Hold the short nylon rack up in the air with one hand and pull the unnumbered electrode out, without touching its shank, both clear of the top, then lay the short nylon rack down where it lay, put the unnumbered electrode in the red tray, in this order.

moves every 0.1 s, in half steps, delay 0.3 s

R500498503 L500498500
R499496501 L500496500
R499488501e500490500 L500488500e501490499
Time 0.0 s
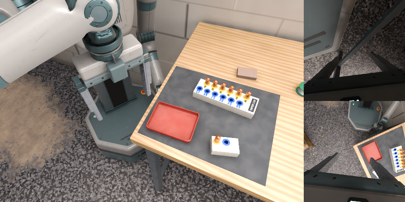C553 R475601327500600500586500551128e398556299 L508785408515586452595501532128e478674504

R499476501e500478500 L499476501e501478499
R500462503e500464500 L499464501e501462499
R500450503e500452500 L499450501e500452500
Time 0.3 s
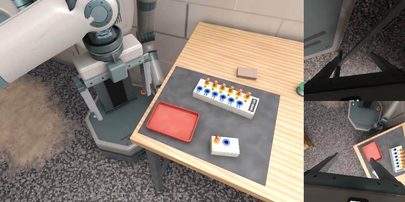C553 R475601327500600500586500551128e398556299 L508785408515586452595501532128e478674504

R500438503e501444501 L501438501e500446503
R499432501e501440501 L500432500e498442504
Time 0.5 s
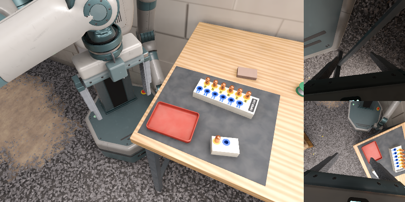C553 R475600326500600500586500551128e398555299 L509784408515586452595501532128e478673504

R499430501e501440501 L501432501e498442504
R499434501e501442501 L500436500e499442501
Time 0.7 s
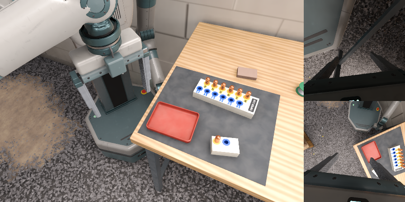C553 R475597327500600500586500551128e398551299 L508781408515586452595501532128e478669504

R500442503e501444499 L500442500e501444499
R500442503e501444499 L500444500e501444499
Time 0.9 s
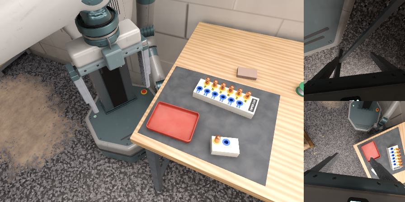C553 R475592326500600500586500551128e398547299 L509775408515586452595501532128e478665504

R500442503e500444500 L499442501e501444499
R500442503e500444500 L499442501e501444499
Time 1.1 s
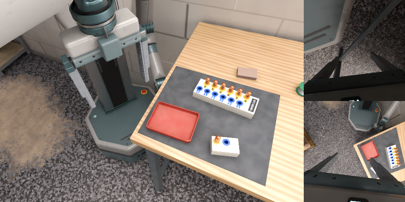C553 R475586326500600500586500551128e398542299 L509770408515586452595501532128e478660505

R500440503e500444500 L499440501e500442500
R500442503e500444500 L500444500e500444497
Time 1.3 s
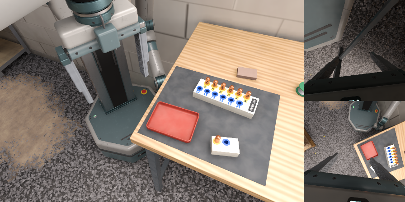C553 R475582326500600500586500551128e398537299 L508766408515586452595501532128e478656504

R499442501e500444500 L500442500e500444497
R499444501e500446500 L500444500e500444497
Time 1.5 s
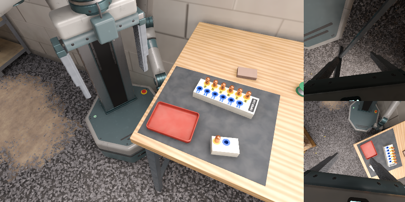C553 R475577326500600500586500551128e398533299 L508761408515586452595501532128e478651505

R499442501e500446500 L500442500e501444499
R500442503e500446500 L499444501e501444499
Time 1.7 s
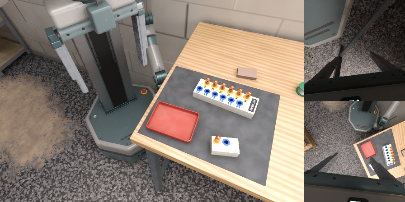C553 R475573327500600500586500551128e398528299 L508757408515586452595501532128e478647505

R500442503e500446500 L500444500e501444499
R500442503e500444500 L500442500e501444499
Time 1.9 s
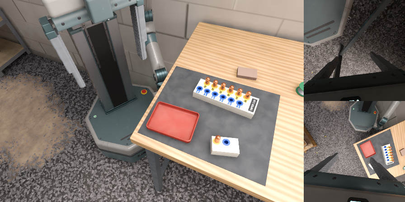C553 R475569326500600500586500551128e398524299 L508752408515586452595501532128e478642504

R500442503e500444500 L501442501e501444499
R499442501e500444500 L501442501e500444500
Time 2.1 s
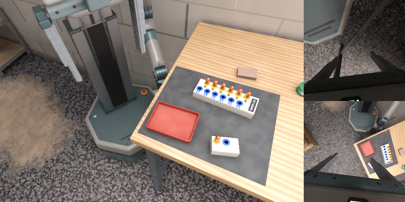C553 R475564326500600500586500551128e398520299 L508748408515586452595501532128e478638504

R499442501e500446500 L500444503e500444500
R499446501e500448500 L499446501e500446497
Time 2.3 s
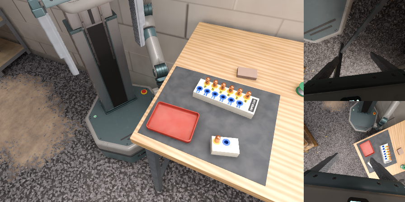C553 R475560326500600500586500551128e398515299 L508744408515586452595501532128e478634504

R500452503e500452500 L499452501e502446493
R498462504e500460497 L499462501e503454492
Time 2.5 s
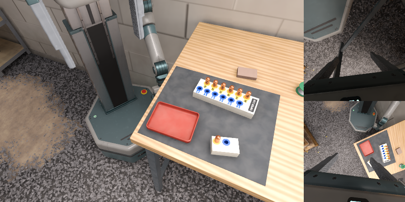C553 R475555326500600500586500551128e398511299 L509739408515586452595501532128e478629504

L500476500
hold
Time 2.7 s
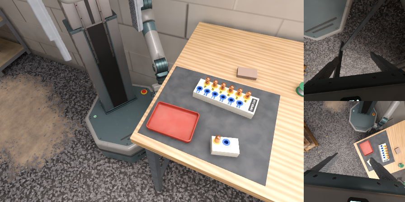C553 R475551326500600500586500551128e398506299 L509735408515586452595501532128e478625505

hold
hold
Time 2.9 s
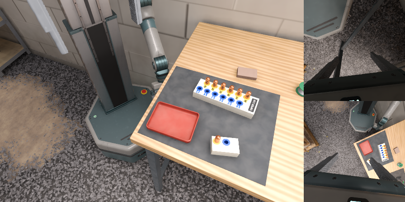C553 R475548326500600500586500551128e398503299 L509732408515586452595501532128e478621504

R503500503501508499500e493488501 L479504487497498508500
R507504504503516497494e489478503 L456512468494496517500
